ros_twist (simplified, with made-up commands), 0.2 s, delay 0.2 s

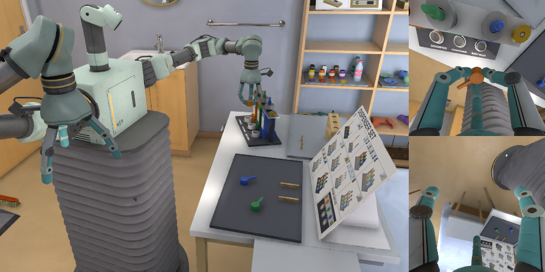R 278 -418 1175, 0 0 -100, 0 100 0, 142, tips 0 -82 147, 71 41 147, -71 41 147. L 422 456 985, 0 0 -100, 94 -35 1, 21, tips 0 18 146, 16 -9 146, -17 -10 146. Base. Camera 764 -868 1537, -35 81 -47, 93 38 -2

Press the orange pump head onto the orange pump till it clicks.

right_twist: {linear: {x: 0.000, y: 0.000, z: 0.000}, angular: {x: 0.00, y: 0.00, z: 0.00}}
right_gripper: {position: 0.142}
right_thumb: {thumb_x: 0.000, thumb_y: 0.000, thumb_z: 0.000}
right_index: {index_x: 0.000, index_y: 0.000, index_z: 0.000}
right_middle: {middle_x: 0.000, middle_y: 0.000, middle_z: 0.000}
left_twist: {linear: {x: 0.013, y: 0.216, z: 0.084}, angular: {x: 0.01, y: -0.04, z: 0.65}}
left_gripper: {position: 0.006}
left_thumb: {thumb_x: 0.000, thumb_y: -0.017, thumb_z: -0.012}
left_index: {index_x: -0.015, index_y: 0.008, index_z: -0.020}
left_middle: {middle_x: 0.016, middle_y: 0.010, middle_z: -0.015}
cmd_vel: {linear: {x: 0.000, y: 0.000}, angular: {z: 0.00}}
